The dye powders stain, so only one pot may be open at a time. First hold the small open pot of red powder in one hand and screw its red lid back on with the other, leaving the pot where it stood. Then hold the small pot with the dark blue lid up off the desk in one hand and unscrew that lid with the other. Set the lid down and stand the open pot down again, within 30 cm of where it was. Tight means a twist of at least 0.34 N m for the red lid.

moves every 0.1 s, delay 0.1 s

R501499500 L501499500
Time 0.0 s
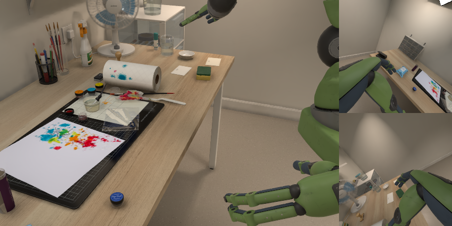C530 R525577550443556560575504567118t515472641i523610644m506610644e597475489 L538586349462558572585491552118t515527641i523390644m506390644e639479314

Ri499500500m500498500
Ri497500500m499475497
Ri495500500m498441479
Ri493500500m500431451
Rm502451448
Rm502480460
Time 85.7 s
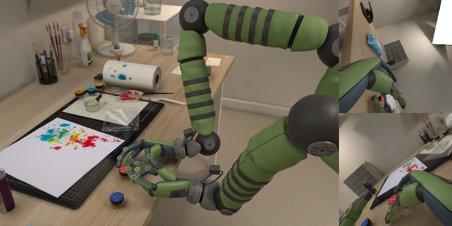C530 R472655440433530432426487566037t516504646i515577644m506534580e521561500 L481637430432474569572496569031t517492646i515426644m507467581e563573371

R495497497512489496500
R497498499510491497500
R498498498508493498500t499503500i500497500
Rt499505501i500495500
R500499499502498499500i500495500
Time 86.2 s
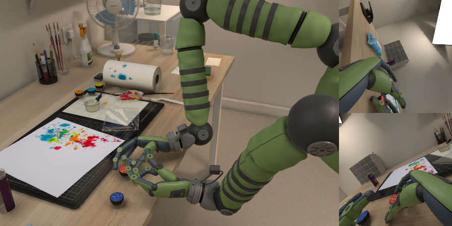C530 R470656439444543429418482554035t516505646i515576644m506534580e522552498 L481637430432474569572496569031t517492646i515426644m507467581e563573371

Rt499505500i500495500
Rt499504500i500495500
Rt499504500i500495500
Rt499505500i500495500
Rt499500500i500499500
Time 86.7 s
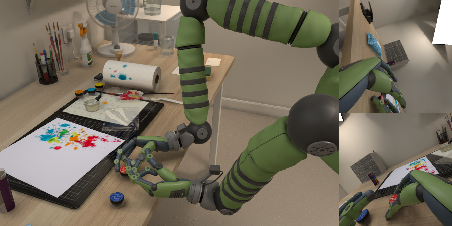C530 R470656439446545429417482552027t516509646i515568644m506535580e522551497 L481637430432474569572496569031t517492646i515426644m507467581e563573371

R501498500t499504501i500496499m500499500
R501495500t499508501i501492497m500499496
R501491500t499512501i501490497m500500496
R501482500m501500496
R501474499i501490498m501500496
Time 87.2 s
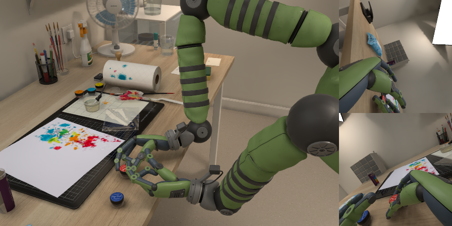C530 R470654439445544429417482553023t516513647i515567643m506535578e522550497 L481637430432474569572496569031t517492646i515426644m507467581e563573371

R500463500i501489497
R499454500m500500496
R499450500m500500496
R499452500
R500462500m500500496
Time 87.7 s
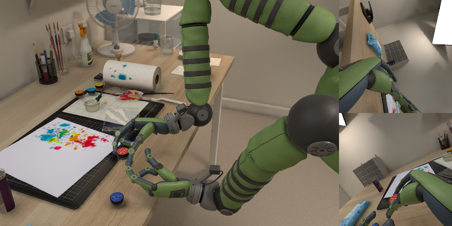C530 R470638439445545429417482553022t516514647i515567644m506536574e526535498 L481637430432474569572496569031t517492646i515426644m507467581e563573371

R500472500
R500484500
Rm501500496
hold
hold
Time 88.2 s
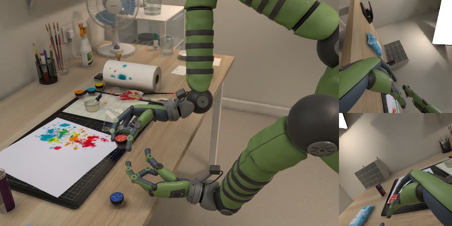C530 R469629439445545429417482553022t516514647i515567644m507536571e531524498 L481637430432474569572496569031t517492646i515426644m507467581e563573371

R502499500500501501500t500507501m500501496 L498498503
R502500500500502502500 L494497507499500499500
R502500499499504503500 L487495514
R502500498499506503500 L481492520499500498500
R503500498499506503500 L478491522499500498500
R502500499499505503500 L479489522499500498500e504500517
